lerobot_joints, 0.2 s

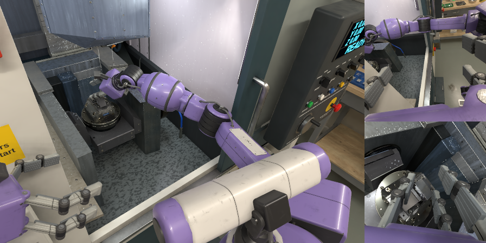R joints 108 39 -54 48 -114 48 -13, 944 -45 42, 75 30 -59, 56 -76 33, 42. L joints 56 70 40 116 -45 91 -8, 383 211 272, 15 -92 -36, -98 -17 4, 128. Torso joints 426. Camera 44 257 692, 56 -50 -66, -62 -78 7
{"right_j1.pos": 108.1, "right_j2.pos": 39.0, "right_j3.pos": -53.7, "right_j4.pos": 48.0, "right_j5.pos": -114.4, "right_j6.pos": 48.1, "right_j7.pos": -13.1, "right_grip.pos": 33, "left_j1.pos": 55.9, "left_j2.pos": 70.2, "left_j3.pos": 40.0, "left_j4.pos": 116.3, "left_j5.pos": -44.6, "left_j6.pos": 91.3, "left_j7.pos": -8.0, "left_grip.pos": 100, "t1.pos": 425.8}

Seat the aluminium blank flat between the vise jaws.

{"right_j1.pos": 108.0, "right_j2.pos": 38.9, "right_j3.pos": -53.7, "right_j4.pos": 47.8, "right_j5.pos": -114.3, "right_j6.pos": 48.1, "right_j7.pos": -13.2, "right_grip.pos": 45, "left_j1.pos": 56.0, "left_j2.pos": 70.2, "left_j3.pos": 39.9, "left_j4.pos": 116.2, "left_j5.pos": -44.6, "left_j6.pos": 91.3, "left_j7.pos": -8.0, "left_grip.pos": 100, "t1.pos": 425.7}
